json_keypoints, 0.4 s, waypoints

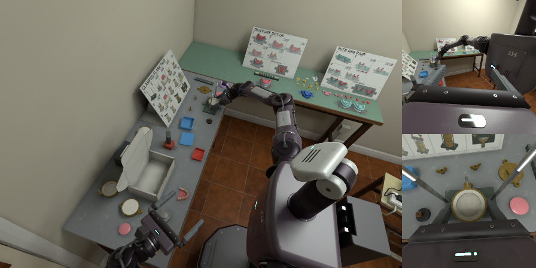R 442 -770 47, 67 -1 -74, -1 -100 0, 80. L 364 77 389, -46 -89 -7, -89 46 -2, 110. Base. Camera 305 298 1039, 12 -61 -78, -95 -29 8
{"right": {"points": [361.5, -769.1, 136.1, 442.4, -720.4, 46.9, 441.0, -820.2, 46.9]}, "left": {"points": [418.6, 183.0, 397.6, 306.1, 106.3, 388.1, 421.6, 46.7, 390.1]}, "base": [0.0, 0.0, 0.000]}

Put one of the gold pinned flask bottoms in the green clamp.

{"right": {"points": [373.9, -769.1, 131.9, 455.1, -725.8, 42.8, 453.6, -815.5, 43.0]}, "left": {"points": [418.1, 183.2, 397.6, 305.6, 106.6, 388.2, 421.1, 47.0, 390.4]}, "base": [0.1, 0.5, -0.001]}
